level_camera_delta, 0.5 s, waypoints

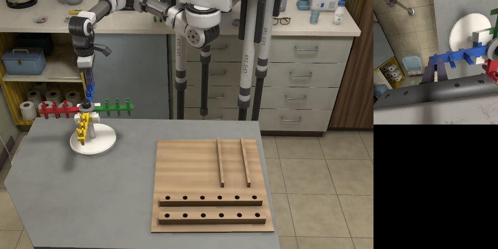R -363 856 1271, 1 100 1, 8 0 -100, 8. Base. Camera 1030, 0 64 76, 100 0 0

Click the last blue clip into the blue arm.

R500493501500499500516 B501500500
